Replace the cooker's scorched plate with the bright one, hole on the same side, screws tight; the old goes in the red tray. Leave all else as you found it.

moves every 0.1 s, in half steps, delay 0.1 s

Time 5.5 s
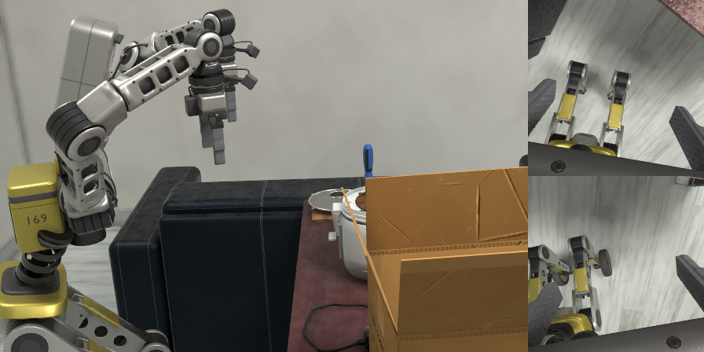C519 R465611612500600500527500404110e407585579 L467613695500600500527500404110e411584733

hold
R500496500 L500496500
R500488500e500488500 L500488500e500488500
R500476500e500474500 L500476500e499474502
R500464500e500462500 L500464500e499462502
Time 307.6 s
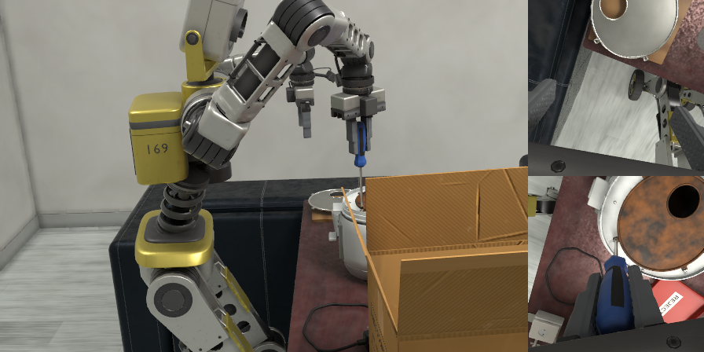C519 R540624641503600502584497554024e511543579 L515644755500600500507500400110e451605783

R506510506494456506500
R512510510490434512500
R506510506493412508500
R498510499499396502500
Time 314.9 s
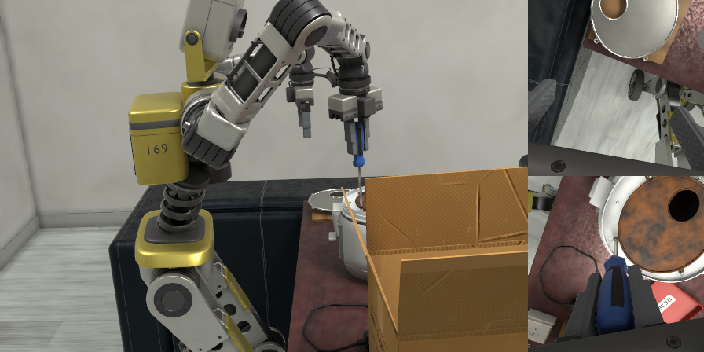C519 R540624641502600501579497562024e511543579 L515644755500600500507500400110e451605783

R506510506494410506500
R500510500499396502500
R497510497502390501500
R497510497502388501500e521530481
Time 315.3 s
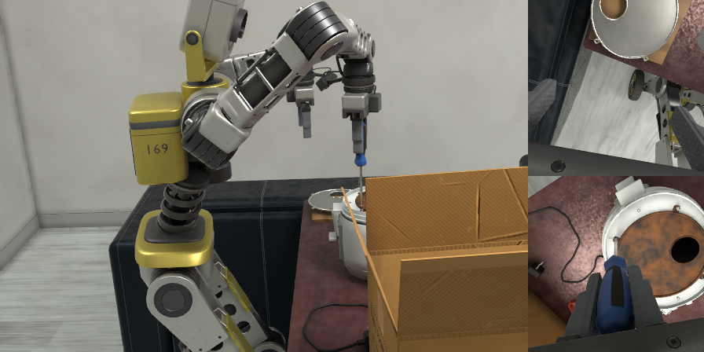C519 R541624642500600497524503597024e518549579 L515644755500600500507500400110e451605783

R497510497500388500500e518528483
R497510497500386500500e518530483
R499510497500386500500e518532483
R499510496499388502500e517534484
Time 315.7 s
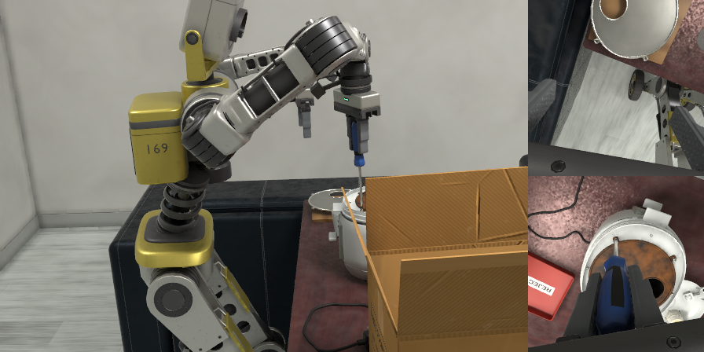C519 R540624642502600498438503578024e522556574 L516644755500600500507500400110e451605783

R501510496499388502500e515534484
R501510496500388500500e515534484
R501510496500388500500e514532483
R501510496500388500500e513532485
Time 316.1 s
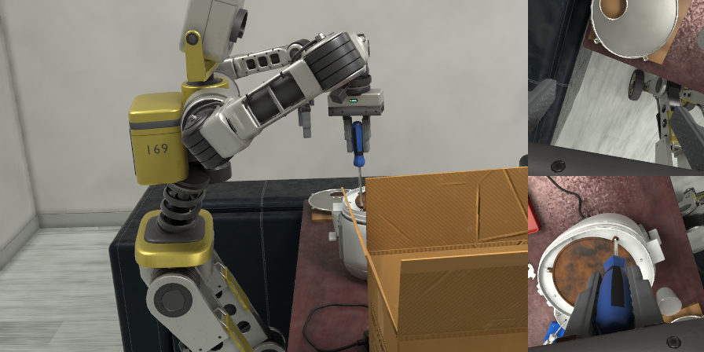C519 R540624641503600499402503519024e524560572 L515644755500600500507500400110e451605783

R503510497500388500500e513532485
R503510497500388500500e512532487
R505510497500388500500e512532489
R505508497500386500500e511532491
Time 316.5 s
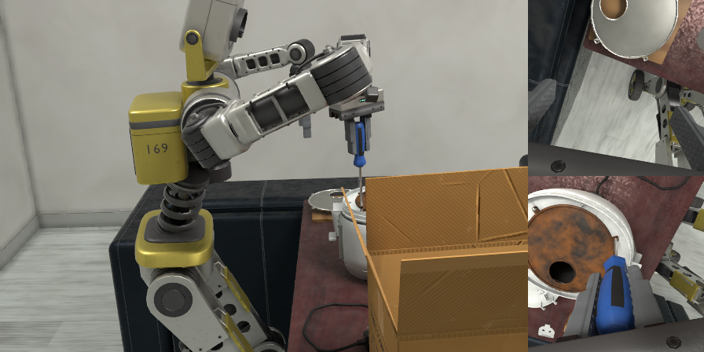C519 R540624641502600501424502435024e527567569 L516644755500600500507500400110e451605783

R504508499500386500500e511530493
R504508499500388500500e511528497
R504508499500388500500e511528497
R504508501500388500500e511526499
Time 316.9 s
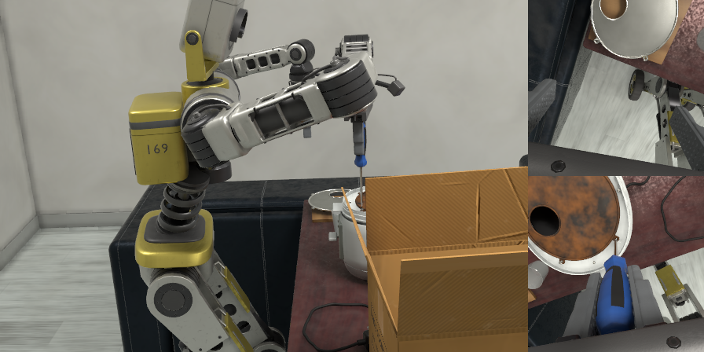C519 R541624640501600502485502401024e529571568 L516644755500600500507500400110e451605783

R504508501500388500500e510526501
R503508503499390502500e511526504
R503508503499402502500e510522503
R501508503502420501500e508520502
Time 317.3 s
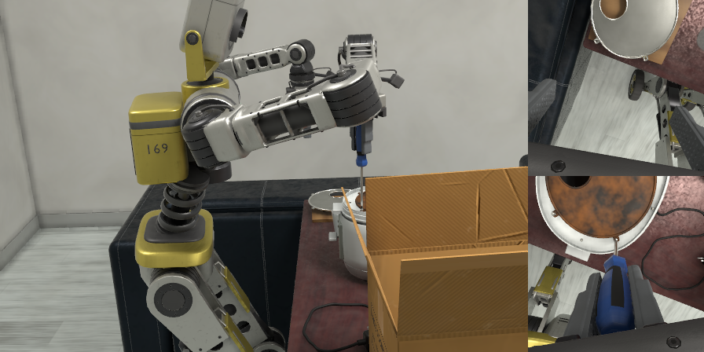C519 R542623641498600501566502425024e531577569 L516644755500600500507500400110e451605783

R502508501502450501500e504512501
hold
hold
hold
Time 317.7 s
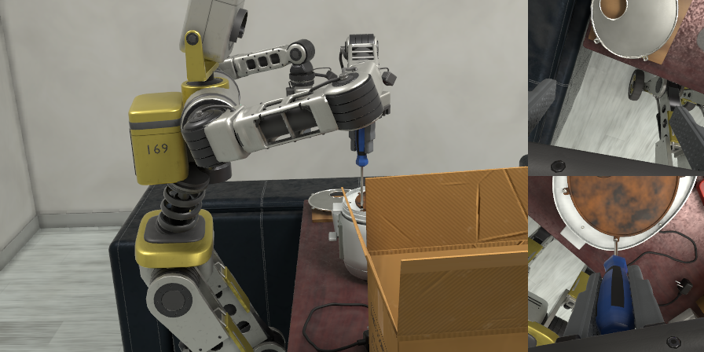C519 R542623641498600501580502440024e532578570 L516644755500600500507500400110e451605783

R500502500500508500500
R500496500500524500500
R500494500500550500500
R501496498500576500500
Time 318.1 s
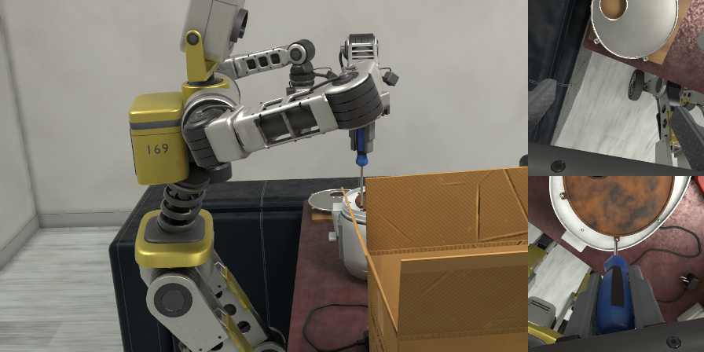C519 R542623641498600501572502430024e531577570 L516644755500600500507500400110e451605783

R503498499497596501500e492480498
R502500501497608501500
R500500500497612501500
R498500499497614501500e490476499
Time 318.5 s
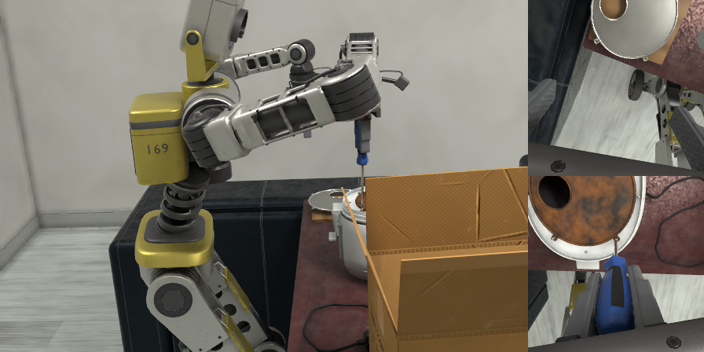C519 R542623641498600501507501400024e530574570 L516644755500600500507500400110e451605783

R500498500497614501500
R500500500497614501500
R500500500497614501500e488472505
R500500500497612501500
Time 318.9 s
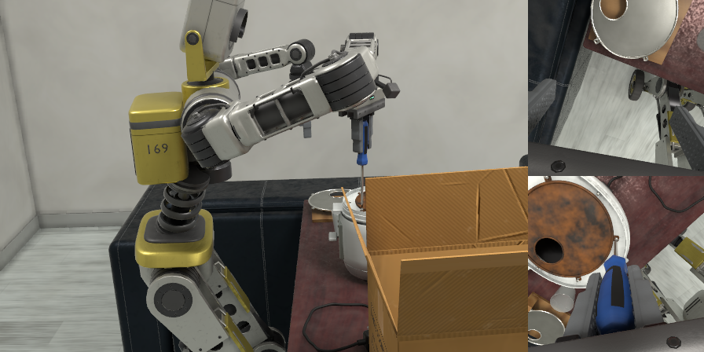C519 R542623641498600501430499429024e528569570 L516644755500600500507500400110e451605783

R500498500496612501500
R499500502496614501500e487470508
R499500502496614499500
R497500501496614499500
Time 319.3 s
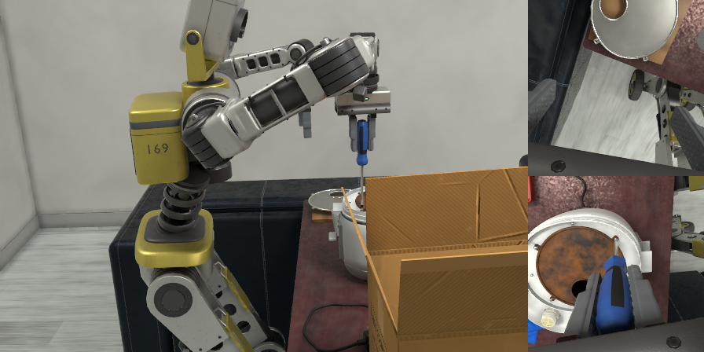C519 R542623641497600500400497505024e525563571 L516644755500600500507500400110e451605783

R497500501496614499500
R499500502496612499500e483466516
R499500502496612499500
R499498502496614499500
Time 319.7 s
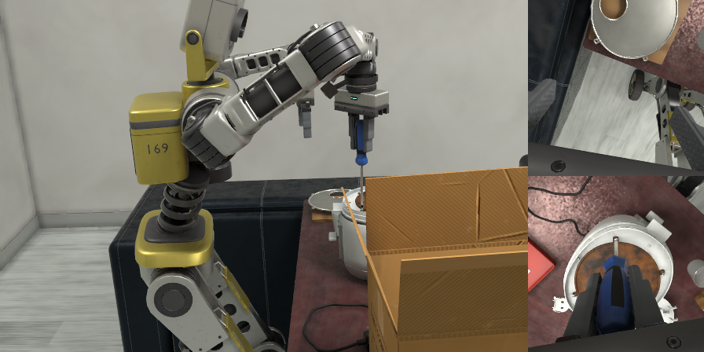C519 R542623641498600499437499578024e522556574 L516644755500600500507500400110e451605783

R499500502496614499500e479466521
R501500503496614499500
R501498503496612499500
R501498503497612497500
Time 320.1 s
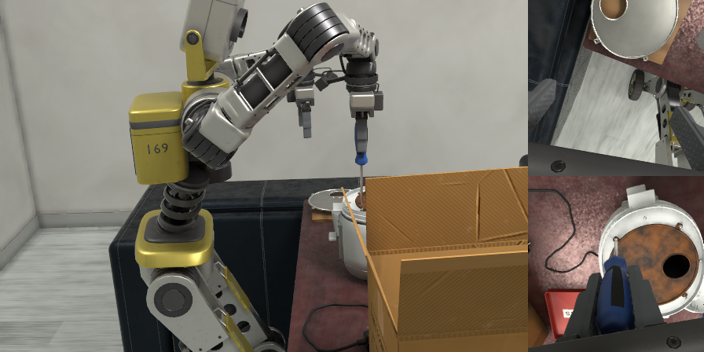C519 R542623642497600498527503596024e517547579 L516644755500600500507500400110e451605783

R499500502497614497500e470464528
R500500500496612499500e478474524
R502500501496600499500e489486515
R502502501498582499500
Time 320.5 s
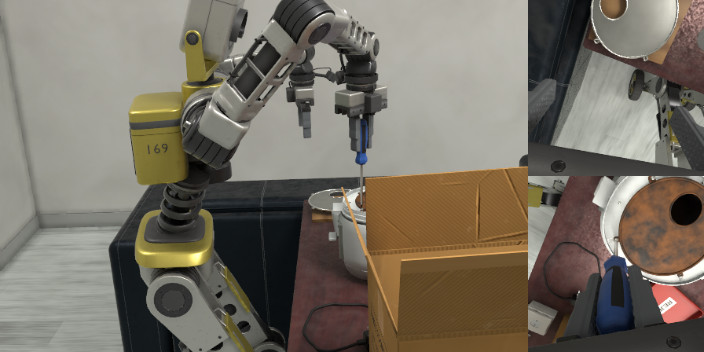C519 R542623642497600498584504554024e513542583 L516644755500600500507500400110e451605783

R500504500498548499500
R500506500
R500508500500502500500
R501508498
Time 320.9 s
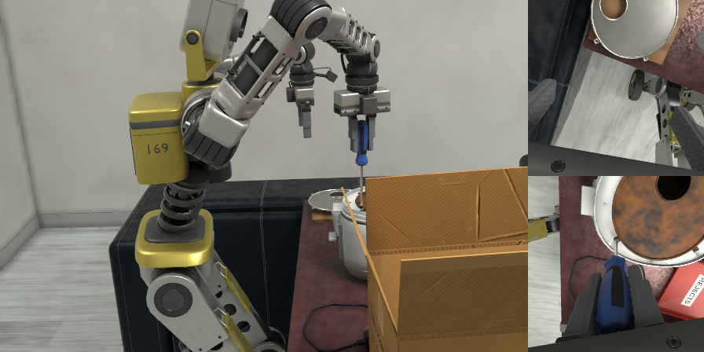C519 R542623642497600498596504527024e511541585 L516644755500600500507500400110e451605783

hold
hold
R500502500
R501496498
R501498498
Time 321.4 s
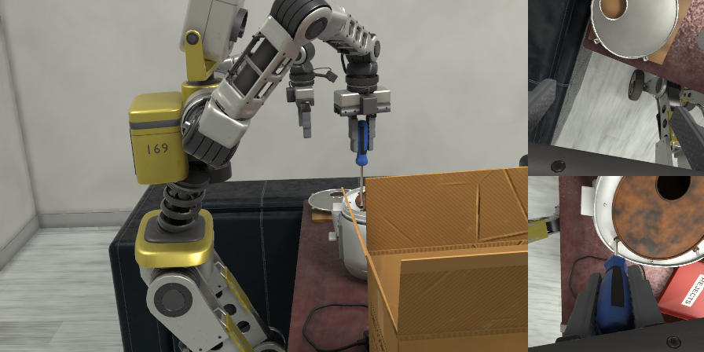C519 R542623642497600498596504527024e511541585 L516644755500600500507500400110e451605783

R500502500
R500508500
R500510500
hold
hold
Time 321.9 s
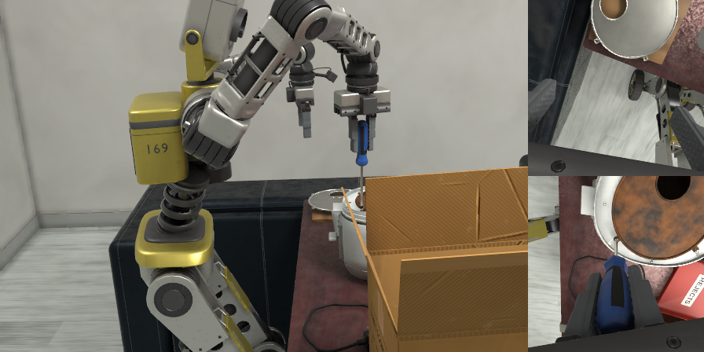C519 R542623642497600498596503527024e511541585 L515644755500600500507500400110e451605783

R500510500500474500500
R499510497503452499500
R494510492506464494500
R488510490509482490500e495508461
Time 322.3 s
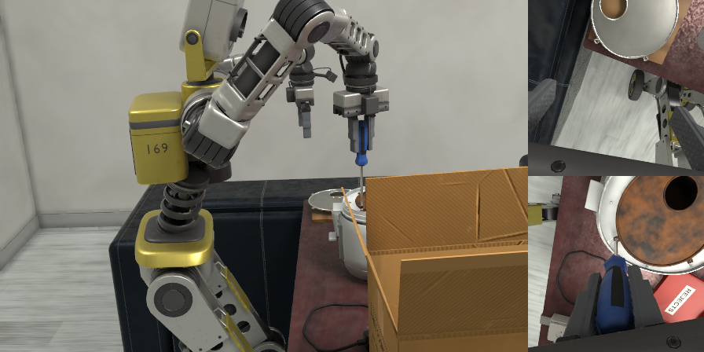C519 R542623642498600498589502546024e512542584 L515644755500600500507500400110e451605783

R490510493507480492500e505518464
R499510497501468498500e517522480
R507510504494450506500
R512510510491430510500
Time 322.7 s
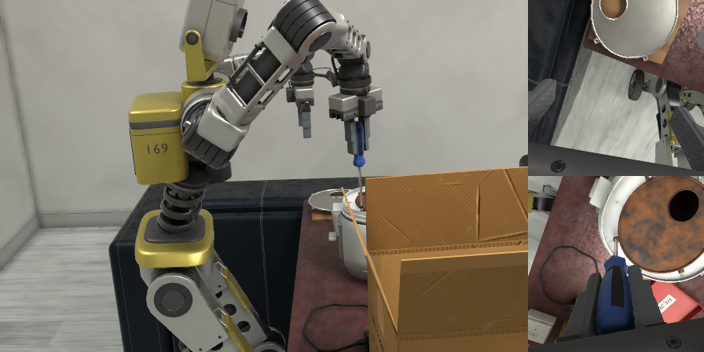C519 R540623641502600501578498562024e513545577 L515644755500600500507500400110e451605783

R506510506492410506500
R499510502499396502500
R497510497502390501500
R497510497502390501500
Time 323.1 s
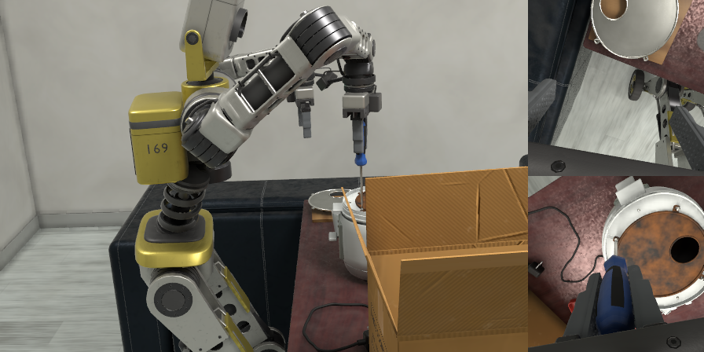C519 R541623642500600497513503599024e520552576 L515644755500600500507500400110e451605783

R497510497500390500500e515528484
R497510497500388500500e513526485
R499510496500388500500e515530486
R499510496500388500500e515532486
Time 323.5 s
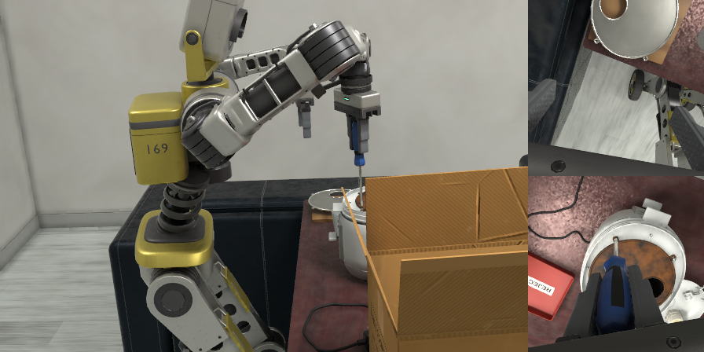C519 R540623642502600498446503584024e522556574 L515644755500600500507500400110e451605783

R501510496500388500500e515532486
R501510496498388499500e514530488
R501510496500388500500e512530487
R504510495500388500500
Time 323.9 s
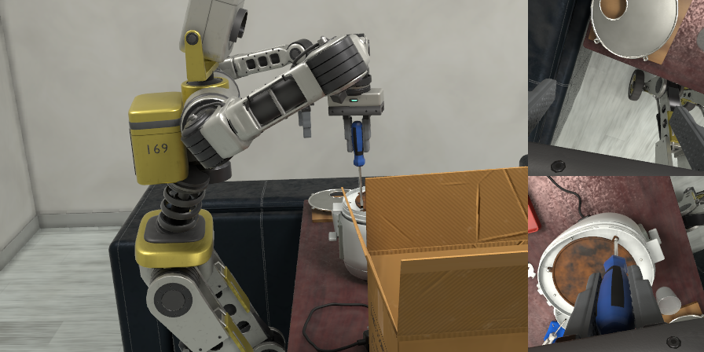C519 R540623641503600500402503519024e525562571 L516644755500600500507500400110e451605783

R504510495500388500500
R503510497500388500500
R503510497500388500500e510526495
R505510497500388500500e508524494
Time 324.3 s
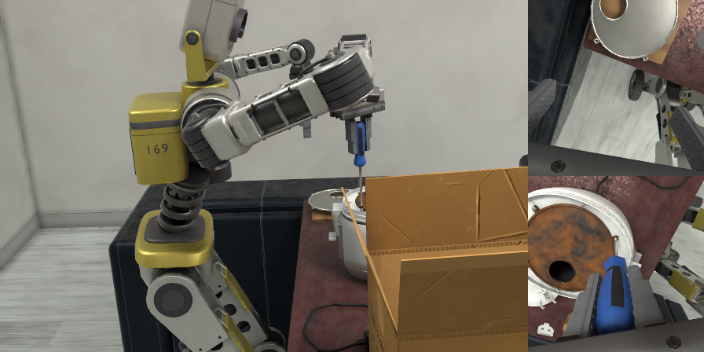C519 R541623640502600502419502442024e527568569 L516644755500600500507500400110e451605783

R504510499500390500500e509526497
R504510499501390498500e507520498
R504510501501388498500e506516500
R504510501500388500500e508518500
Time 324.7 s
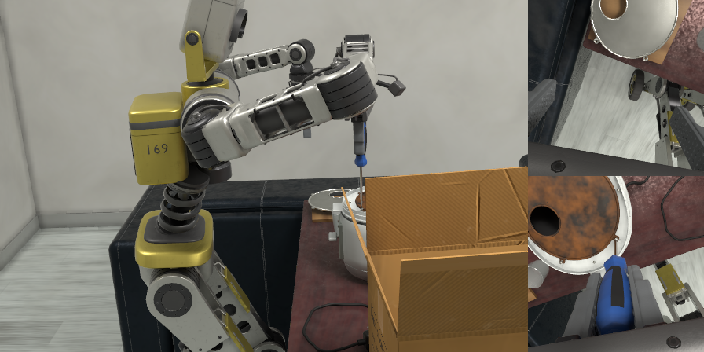C519 R541623640500600502485502401024e529572568 L515644755500600500507500400110e451605783

R506510502500388500500
R504510501500390500500
R503510503500402500500
R501510503501420498500
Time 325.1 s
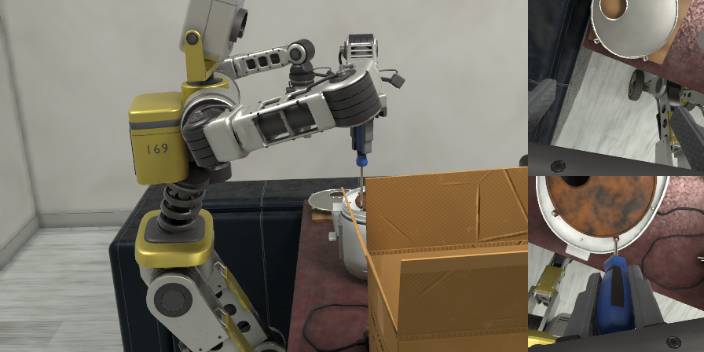C519 R542623641498600501566502425024e531577569 L516644755500600500507500400110e451605783

R502510501501452498500
hold
hold
R502510501500498500500
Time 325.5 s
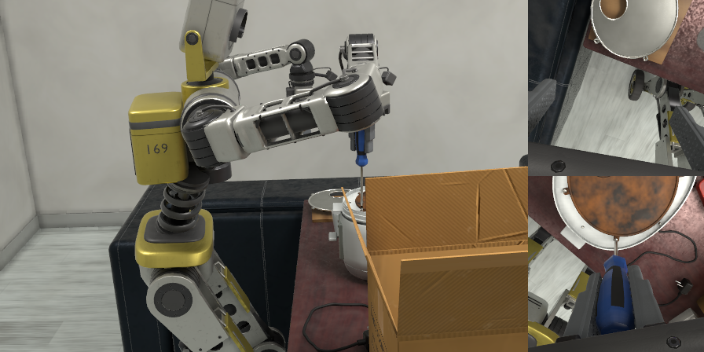C519 R542623641498600501580502440024e532578570 L515644755500600500507500400110e451605783

hold
R502508501500500500500
R502502501500510500500e497492497
R500496500500524500500
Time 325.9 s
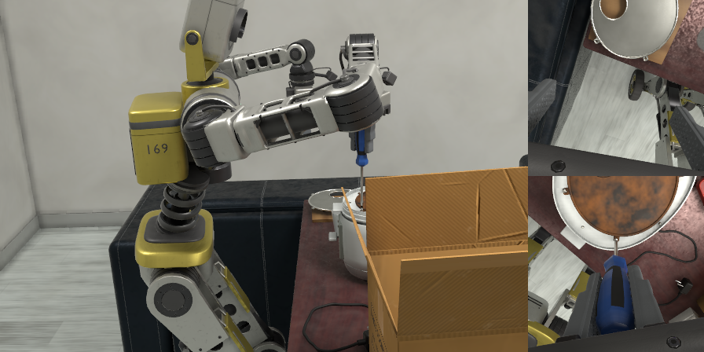C519 R542623641498600501579502439024e532578570 L516644755500600500507500400110e451605783

R500494500500550500500
R501496498500576500500
R503498499497596501500e492478500
R500500500497608501500
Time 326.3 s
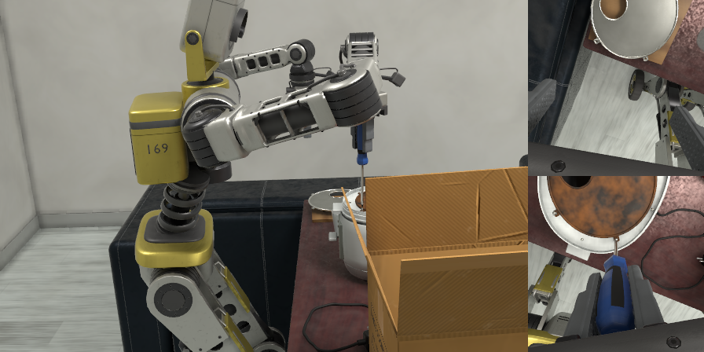C519 R542623641498600502546502411024e531576569 L516644755500600500507500400110e451605783

R500500500497612501500
R500500500497612501500e491476501
R501500498497614501500
R500500500497614501500
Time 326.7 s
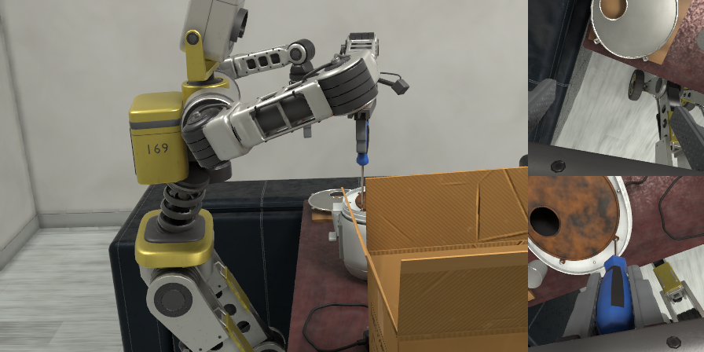C519 R542623641498600501465500406024e529571570 L516644755500600500507500400110e451605783

R500500500497612501500e488474505
R499498502497612501500
R497498501496614501500
R500500500496614501500e487470508
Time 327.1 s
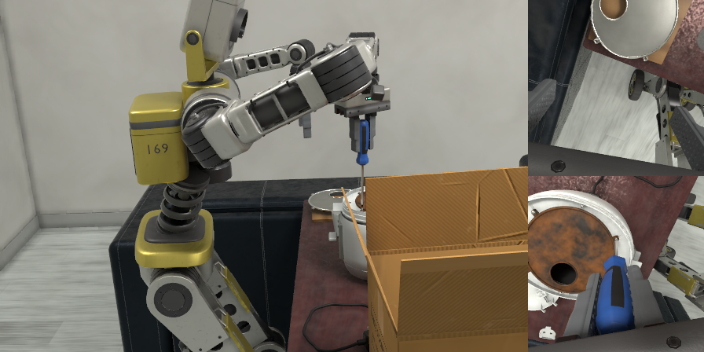C519 R542623641498600500407498463024e526565570 L516644755500600500507500400110e451605783

R500500500496614499500
R499500502496614499500
R497500503496612499500
R499500502496612499500e483466516
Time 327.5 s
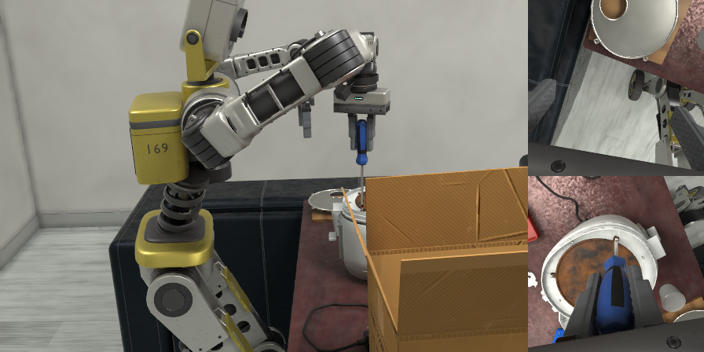C519 R542623641498600499411498546024e524559572 L516644755500600500507500400110e451605783

R499500502496614499500
R499500502496614499500
R499500502496614499500e479468521
R499498502496614499500
